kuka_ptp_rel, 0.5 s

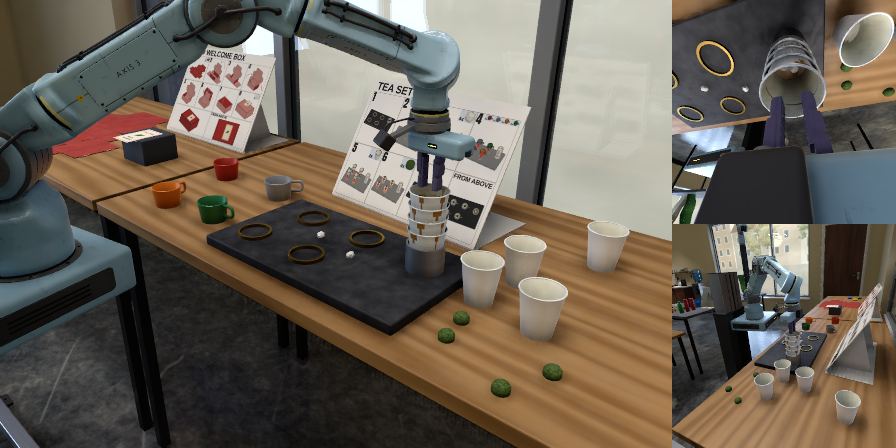R joints 51 54 4 59 -26 80 -60, 496 -503 165, 0 0 -100, -18 -98 0, 18. Torso joints 528. Base. Camera -364 -899 505, 76 51 -41, 56 -83 -1

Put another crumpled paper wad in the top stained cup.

PTP_REL {A1 -1.02, A2 -11.16, A3 2.81, A4 24.63, A5 3.40, A6 -16.31, A7 11.30}
GRIP(29.9)
